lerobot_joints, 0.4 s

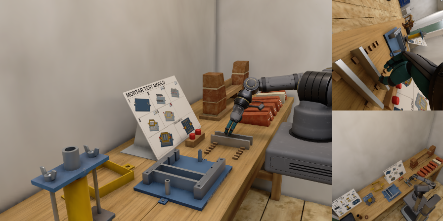R joints 107 92 81 124 -61 58 -91, 373 -89 67, 34 0 -94, 0 100 0, 25, tips 13 21 104, 18 58 105, 3 59 106. Torso joints 577. Base. Camera 18 1013 508, 50 -82 -29, -86 -51 -4
{"j1.pos": 106.6, "j2.pos": 91.7, "j3.pos": 81.2, "j4.pos": 124.3, "j5.pos": -61.4, "j6.pos": 58.2, "j7.pos": -90.7, "grip.pos": 31, "thumb_x.pos": 12.6, "thumb_y.pos": 20.8, "thumb_z.pos": 104.1, "index_x.pos": 17.8, "index_y.pos": 58.4, "index_z.pos": 105.0, "middle_x.pos": 3.3, "middle_y.pos": 58.5, "middle_z.pos": 105.5, "t1.pos": 577.0, "forward.pos": 0.0, "left.pos": 0.0, "turn_left.pos": 0.0}

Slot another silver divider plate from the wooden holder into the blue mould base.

{"j1.pos": 106.3, "j2.pos": 92.1, "j3.pos": 80.0, "j4.pos": 124.1, "j5.pos": -62.1, "j6.pos": 57.4, "j7.pos": -91.0, "grip.pos": 31, "thumb_x.pos": 12.8, "thumb_y.pos": 20.6, "thumb_z.pos": 104.1, "index_x.pos": 18.0, "index_y.pos": 58.6, "index_z.pos": 105.8, "middle_x.pos": 3.3, "middle_y.pos": 58.5, "middle_z.pos": 105.5, "t1.pos": 577.0, "forward.pos": 0.0, "left.pos": 0.0, "turn_left.pos": 0.0}
